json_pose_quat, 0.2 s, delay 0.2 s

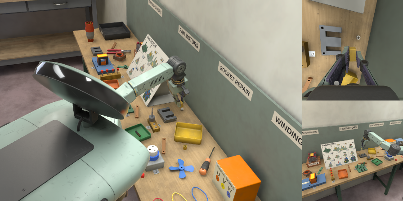R 881 167 101, 25 0 -97, 90 -38 23, 17. Base. Camera -246 -538 1037, 64 51 -58, 64 -77 3
{"arm": {"position": [0.881, 0.167, 0.101], "rotation": [0.072, 0.824, 0.553, 0.103], "gripper": 0.017}, "base": [0.000, 0.000, 0.000]}

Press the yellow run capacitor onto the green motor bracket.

{"arm": {"position": [0.833, 0.246, 0.136], "rotation": [0.140, 0.813, 0.524, 0.211], "gripper": 0.000}}
